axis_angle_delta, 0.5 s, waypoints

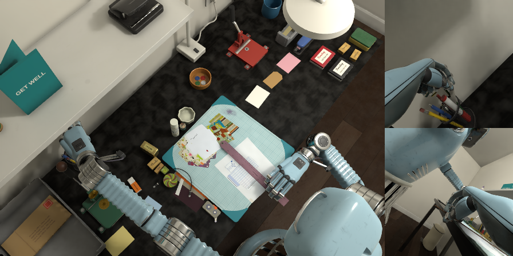R 283 -142 762, 5 62 -79, 6 78 62, 13, tips 16 74 127, 25 103 126, 7 105 126, -11 102 123, -28 104 106. L 898 187 900, 21 -3 -98, -95 22 -21, 0, tips 17 -86 124, 26 -100 127, 7 -100 127, -9 -65 58, -22 -63 51. Camera 328 245 1958, 27 -29 -92, -75 -66 -1

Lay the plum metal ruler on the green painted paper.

right position: 0.0 0.0 0.0; rotation: -0.19 0.98 -0.10 0.2; gripper: 1.5; thumb: 0.0 -0.1 0.0; middle: 0.0 0.0 0.0; ring: 0.0 -0.1 0.0; little: 0.0 0.1 0.0
left position: 0.0 0.1 -0.2; thumb: 0.0 -0.4 -0.2; index: -0.1 0.3 -0.1; middle: 0.0 0.3 -0.1; ring: -0.1 0.0 0.1; little: 0.0 0.0 0.0
